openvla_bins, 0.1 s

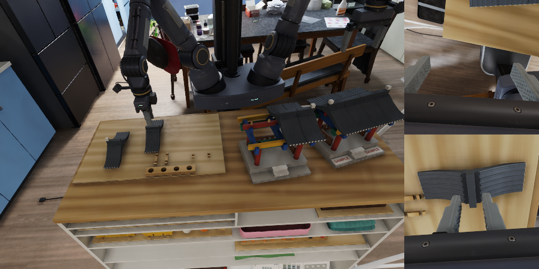R -206 -61 898, 7 73 68, -2 -68 73, 28. L 563 -316 811, 8 73 68, -99 15 -5, 110. Base. Camera 650, -8 -73 -68

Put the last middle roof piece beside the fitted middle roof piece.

128 133 133 128 128 128 65 128 128 128 128 128 128 255 128 128 128
